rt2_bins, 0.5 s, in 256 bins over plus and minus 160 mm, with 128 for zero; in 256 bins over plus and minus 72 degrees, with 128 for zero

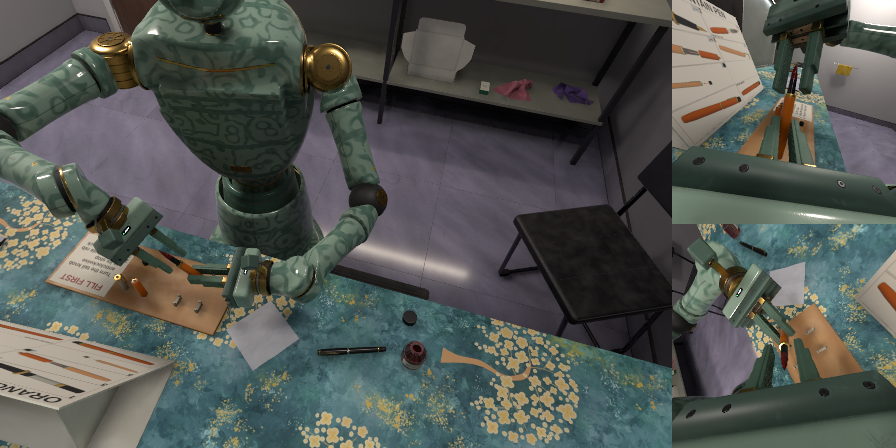R 568 -30 913, 5 58 -81, 79 -53 -32, 28. L 570 5 864, -5 -99 -9, -100 5 -2, 13. Base. Camera 969 280 1563, -62 0 -79, -4 100 3

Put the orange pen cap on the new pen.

0 127 110 152 127 127 131 189 128 128 128 128 128 128 254 128 128 128
